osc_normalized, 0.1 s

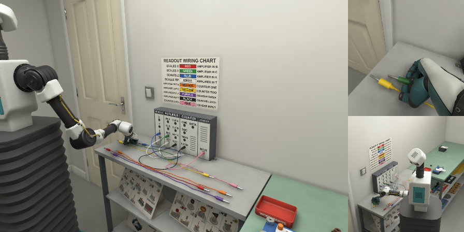R 517 -310 -3, 15 45 -88, 94 -35 -2, 9, tips 18 30 106, 18 64 107, 6 44 74, -10 40 66, -22 39 59. Base. Camera -756 -965 595, 93 23 -28, 23 -97 -2

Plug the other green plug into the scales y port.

[0.000, 0.000, 0.000, 0.000, 0.000, 0.000, 0.96, 0.000, 0.000, 0.000, 0.000, 0.000, 0.000, 0.000, 0.000, 0.000, 0.000, 0.000, 0.000, 0.000, 0.000, 0.000, 0.000, 0.000, 0.000]
